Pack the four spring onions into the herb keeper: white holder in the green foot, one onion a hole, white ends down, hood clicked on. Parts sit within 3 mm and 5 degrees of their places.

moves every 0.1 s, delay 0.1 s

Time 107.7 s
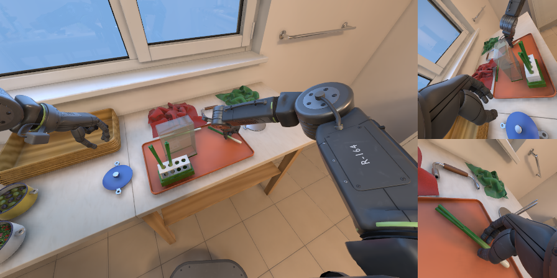C548 R523629375500600500559500581019t512522605i520554605m505554605r492535548l482534544e561548311 L422581323500600500451500413020t513477604i520444606m505444605r492466555l482467550e372559243 E497547

R480500512t500500499i500502500r500499505l500500502
R483501511t500502500i500499500l500500503
R487501508i500497500r500501503
Ri500498500r500500502
R497501501i500501500l500500502
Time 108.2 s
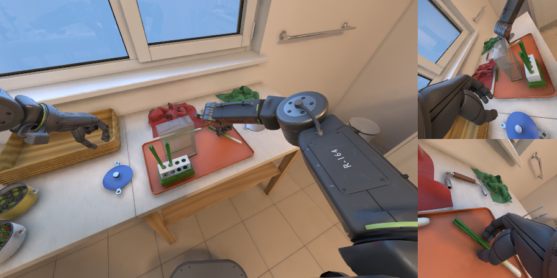C548 R516629380500600500559500581021t513522604i520556605m505556605r492534554l482533549e553553312 L422581323500600500451500413020t513477604i520444606m505444605r492466555l482467550e372559243 E497547

Rt501505499i499499500m500497499r499500500l500500501
Rt501509498i499497499m500496498r500500497l500500498
Rt501508498m500496499l501500498
Ri500497500l501501498
Rt500502500i500498500m500498500r500500498l501501498
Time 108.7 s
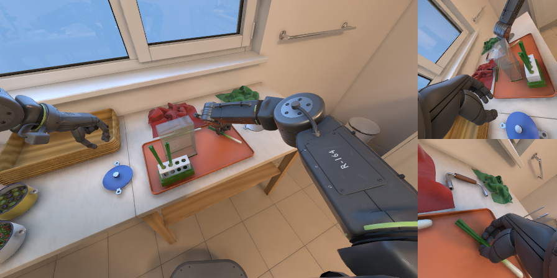C548 R516629380500600500559500581011t513530603i519554604m505552604r492534553l482533548e551554312 L422581323500600500451500413020t513477604i520444606m505444605r492466555l482467550e372559243 E497547

Rt500502500r500500498
R501498499i500498500m500498500r500500498l500500498
R501495499t500503499i500498500m500497500r500500498l500500498
R501487498501498504500i500498500r500500498
R499477495502496509500t500504499m500497499r500501498l500500498
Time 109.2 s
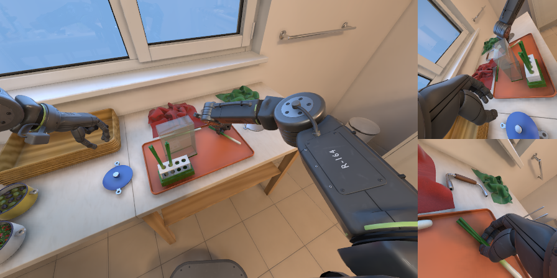C548 R516628380500600500559500581008t513531603i519552605m505551605r492534550l482534545e552554312 L422581323500600500451500413020t513477604i520444606m505444605r492466555l482467550e372559243 E497547

R496466487503493517500i500498500e545482497
R491456477505489525500m500497499l500501499e561478492
R487449466506487531500i500497499r499501499
R483444458507485534500t500504499
R481443453506485535500m500497499
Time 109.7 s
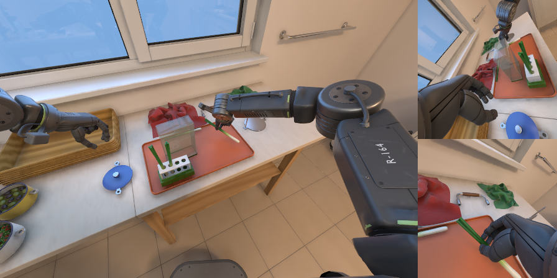C548 R511613373472596505547510588007t513531603i520551605m505550605r492535548l482535543e569546310 L422581323500600500451500413020t513477604i520444606m505444605r492466555l482467550e372559243 E497547

R479443450506484535500i500499500r500501499
R478447449506484535500t501505499e551500475
R478450450506484534500m500497499
R476456451505484534500i499497500m500496499
R474462452505484533500t500505498i499497499
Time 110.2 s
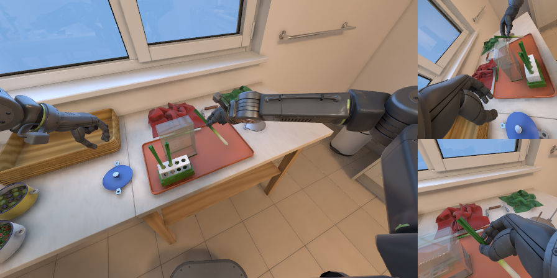C548 R500591354430571502520517597007t514531603i520551605m505550605r491536547l482535543e593543300 L422581323500600500451500413020t513477604i520444606m505444605r492466555l482467550e372559243 E497547

R470469453505484534500t500506498
R465476454505483534500i500497499m500496498
R462485457505483534500
R460494460505483534500
R464501468505485531500
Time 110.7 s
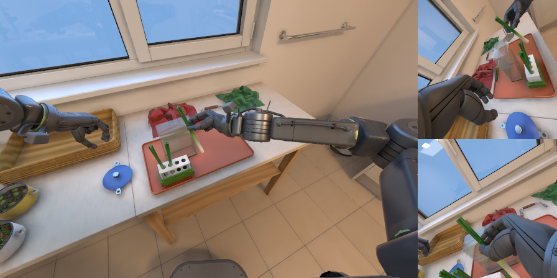C548 R485579335407533487491512599006t514531603i520551605m506549605r491536547l482535543e600558295 L422581323500600500451500413020t513477604i520444606m505444605r492466555l482467550e372559243 E497547

R470506476504488527500
R480507485503491521500
R489507491502494514500
R495504496501497509500
hold
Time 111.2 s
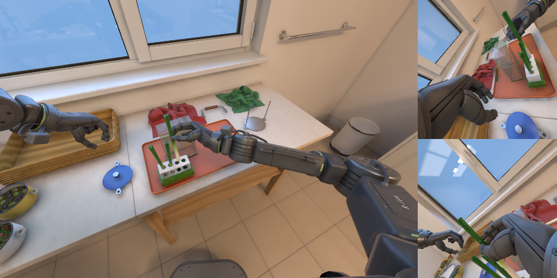C548 R475580327404504474474501596006t514531603i520551605m506549605r491536547l482535543e594583292 L422581323500600500451500413020t513477604i520444606m505444605r492466555l482467550e372559243 E497547

hold
R501500499
hold
hold
R501500498502500500500
R500501498504500501500
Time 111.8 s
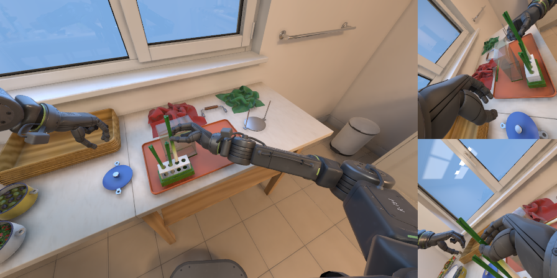C548 R475580327404501473473500596006t514531603i520551605m506549605r492536547l482535543e593587291 L422581323500600500451500413020t513477604i520444606m505444605r492466555l482467550e372559243 E497547

R500501498506500501500
R500502498506499501500
R500507498
R500513499503500501500
R500519499
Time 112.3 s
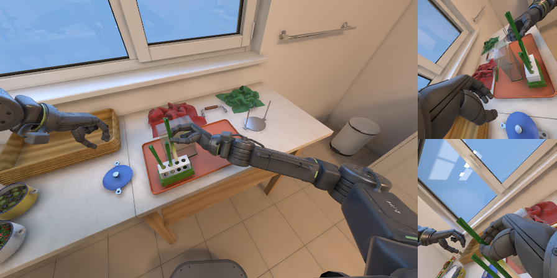C548 R474582326404503473473493596006t514531603i520551605m506549605r491536547l482535543e592589290 L422581323500600500451500413020t513477604i520444606m505444605r492466555l482467550e372559243 E497547

R501523499
R501527499500500500500
R501529499
R501529499
R501528499
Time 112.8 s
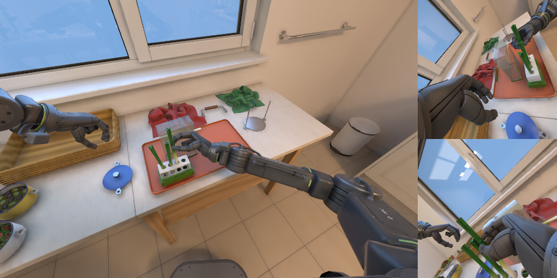C548 R474591327404502473473492596006t514531603i520551605m506549605r491536547l482535543e590596286 L422581323500600500451500413020t513477604i520444606m505444605r492466555l482467550e372559243 E497547

R501525499
R501520499
R501515499
R501510499
R501506499
